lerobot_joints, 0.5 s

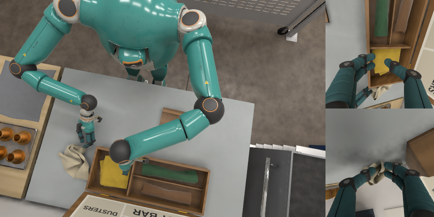R joints 69 53 -73 117 16 -84 26, 553 -170 886, 78 -13 -62, 38 88 28, 18, tips 0 -18 146, 12 17 147, -12 17 147. L joints 107 45 -82 83 -90 79 60, 582 90 1008, 25 0 -97, 97 -1 25, 20, tips 0 19 145, 12 -18 147, -12 -18 147. Torso joints 469. Base. Camera 462 205 1804, -16 -3 -99, -20 98 0
{"right_j1.pos": 69.0, "right_j2.pos": 52.5, "right_j3.pos": -72.8, "right_j4.pos": 116.9, "right_j5.pos": 16.5, "right_j6.pos": -84.5, "right_j7.pos": 26.4, "right_grip.pos": 15, "right_thumb_x.pos": 0.0, "right_thumb_y.pos": -18.2, "right_thumb_z.pos": 145.5, "right_index_x.pos": 11.5, "right_index_y.pos": 17.2, "right_index_z.pos": 146.6, "right_middle_x.pos": -11.5, "right_middle_y.pos": 17.4, "right_middle_z.pos": 146.8, "left_j1.pos": 106.7, "left_j2.pos": 45.4, "left_j3.pos": -82.5, "left_j4.pos": 82.5, "left_j5.pos": -90.3, "left_j6.pos": 78.9, "left_j7.pos": 60.3, "left_grip.pos": 16, "left_thumb_x.pos": 0.0, "left_thumb_y.pos": 19.2, "left_thumb_z.pos": 145.4, "left_index_x.pos": 11.5, "left_index_y.pos": -17.6, "left_index_z.pos": 146.6, "left_middle_x.pos": -11.5, "left_middle_y.pos": -17.8, "left_middle_z.pos": 146.5, "t1.pos": 469.1, "forward.pos": 0.0, "left.pos": 0.0, "turn_left.pos": 0.0}

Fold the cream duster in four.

{"right_j1.pos": 68.9, "right_j2.pos": 52.0, "right_j3.pos": -73.2, "right_j4.pos": 116.0, "right_j5.pos": 15.5, "right_j6.pos": -84.2, "right_j7.pos": 26.3, "right_grip.pos": 14, "right_thumb_x.pos": 0.0, "right_thumb_y.pos": -18.3, "right_thumb_z.pos": 145.8, "right_index_x.pos": 11.5, "right_index_y.pos": 17.5, "right_index_z.pos": 146.7, "right_middle_x.pos": -11.5, "right_middle_y.pos": 16.6, "right_middle_z.pos": 146.4, "left_j1.pos": 106.7, "left_j2.pos": 45.4, "left_j3.pos": -82.5, "left_j4.pos": 82.5, "left_j5.pos": -90.3, "left_j6.pos": 78.9, "left_j7.pos": 60.3, "left_grip.pos": 15, "left_thumb_x.pos": 0.0, "left_thumb_y.pos": 18.8, "left_thumb_z.pos": 145.6, "left_index_x.pos": 11.5, "left_index_y.pos": -18.0, "left_index_z.pos": 146.7, "left_middle_x.pos": -11.5, "left_middle_y.pos": -17.1, "left_middle_z.pos": 146.4, "t1.pos": 469.1, "forward.pos": 0.1, "left.pos": 0.0, "turn_left.pos": 0.0}
